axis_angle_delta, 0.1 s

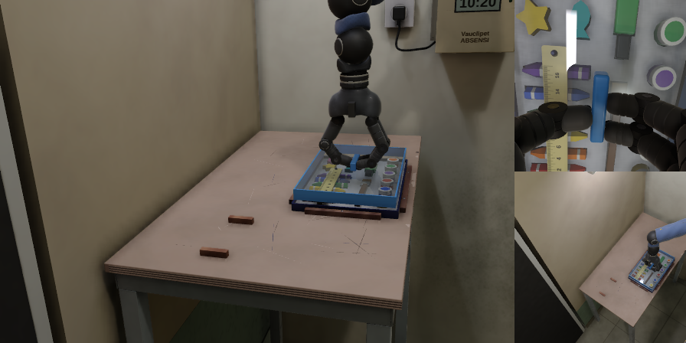R 604 -520 51, -2 0 -100, -100 1 2, 8, tips 0 -17 158, 15 13 159, -15 13 160. Base. Camera 464 622 437, 29 -90 -32, -96 -29 -5

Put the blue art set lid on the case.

position: 0.0 -0.1 -0.3; rotation: -0.04 1.00 0.02 0.6; gripper: 0.0; thumb: 0.0 1.1 -0.6; index: 0.0 -0.9 -0.5; middle: 0.0 -1.0 -0.5
base: 0.0 0.0 0.0
